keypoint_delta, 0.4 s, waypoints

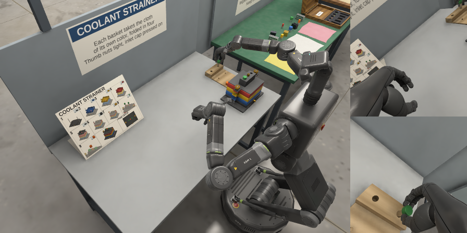R 320 1107 1509, 0 100 0, -73 0 68, 16, tips 16 32 124, 24 62 125, 7 63 125, -10 43 56, -22 42 51. L 148 1026 876, 7 100 6, 60 0 -80, 28, tips 15 -25 124, 24 -68 125, 6 -69 125, -10 -40 66, -22 -39 59. Base. Camera 1188, 0 75 66, 100 0 0

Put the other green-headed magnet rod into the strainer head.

R500452500489499510511499489t501517494i499493498m499489496r500500500l500500500 L500500500503500497497500504t500500500i500501500m500501500r500500500l501500499
